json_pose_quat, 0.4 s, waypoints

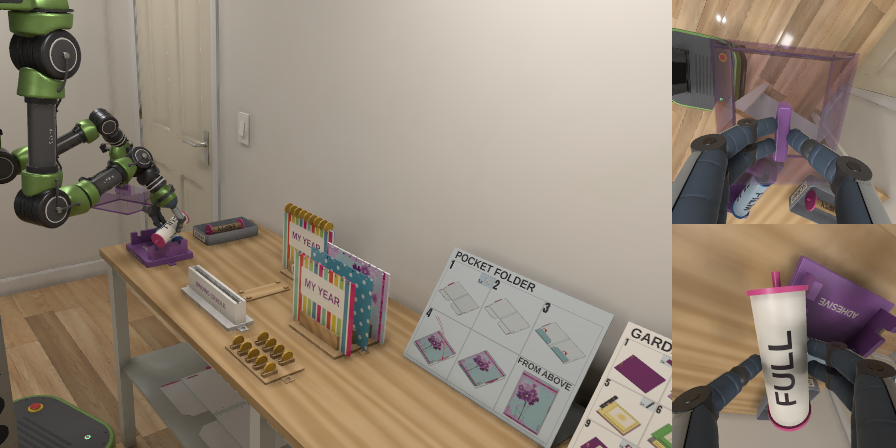R 444 -243 128, 31 9 -95, -13 99 6, 40, tips 0 -28 145, 12 29 146, -12 29 146. L 543 80 188, 0 0 -100, 99 10 0, 8, tips 0 11 146, 12 -14 145, -12 -14 145. Base. Camera -878 -1596 825, 82 46 -34, 51 -86 5
{"right": {"position": [0.444, -0.243, 0.128], "rotation": [0.158, -0.059, 0.985, 0.038], "gripper": 0.040, "thumb": [0.000, -0.028, 0.145], "index": [0.012, 0.029, 0.146], "middle": [-0.012, 0.029, 0.146]}, "left": {"position": [0.543, 0.080, 0.188], "rotation": [0.001, -0.670, -0.743, -0.001], "gripper": 0.008, "thumb": [0.000, 0.011, 0.146], "index": [0.012, -0.014, 0.145], "middle": [-0.012, -0.014, 0.145]}, "base": [0.000, 0.000, 0.000]}

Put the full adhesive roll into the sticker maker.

{"right": {"position": [0.438, -0.173, 0.128], "rotation": [0.050, -0.424, 0.904, 0.009], "gripper": 0.025, "thumb": [0.000, -0.019, 0.143], "index": [0.012, 0.021, 0.145], "middle": [-0.012, 0.021, 0.145]}, "left": {"position": [0.543, 0.080, 0.189], "gripper": 0.000, "thumb": [0.000, -0.009, 0.136], "index": [0.012, 0.002, 0.138], "middle": [-0.012, 0.004, 0.137]}}
